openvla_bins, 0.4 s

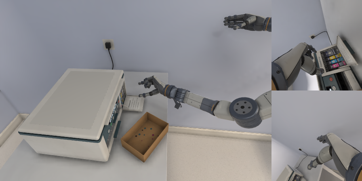R 476 -335 811, -97 16 20, 4 -67 74, 96, tips 15 -12 123, 21 106 124, 4 106 125, -13 107 122, -28 104 102. L 28 -7 859, -96 20 20, 1 74 -67, 47, tips 15 -4 125, 15 -89 126, 6 -44 75, -10 -40 66, -21 -39 59. Camera 1448, -7 -75 -65

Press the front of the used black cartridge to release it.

128 128 128 128 128 128 255 128 128 128 128 128 128 128 128 128 128 128 128 128 128 128 121 132 135 108 119 139 124 128 128 128 128 128 128 128 128 128 128 128 128 128 128 128
